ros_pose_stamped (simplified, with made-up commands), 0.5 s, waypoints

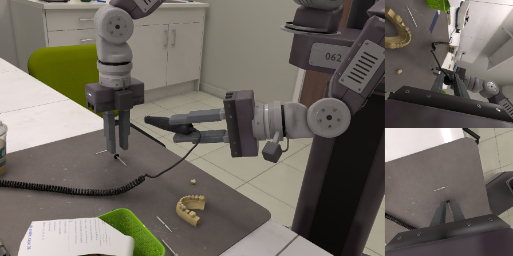R 437 -502 37, -1 0 -100, -91 42 1, 20. L 458 -342 129, 21 -95 -24, 9 -23 97, 26. Camera 966 -87 393, -83 -37 -42, -44 90 7
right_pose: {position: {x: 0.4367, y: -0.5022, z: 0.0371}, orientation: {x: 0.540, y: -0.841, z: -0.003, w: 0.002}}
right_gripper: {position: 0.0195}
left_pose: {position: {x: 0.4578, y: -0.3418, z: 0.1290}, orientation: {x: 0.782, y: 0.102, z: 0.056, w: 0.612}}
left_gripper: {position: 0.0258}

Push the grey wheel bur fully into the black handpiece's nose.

right_pose: {position: {x: 0.4384, y: -0.5035, z: 0.0157}, orientation: {x: 0.550, y: -0.835, z: 0.001, w: -0.003}}
left_pose: {position: {x: 0.4579, y: -0.3419, z: 0.1294}, orientation: {x: 0.781, y: 0.102, z: 0.056, w: 0.613}}
left_gripper: {position: 0.0001}
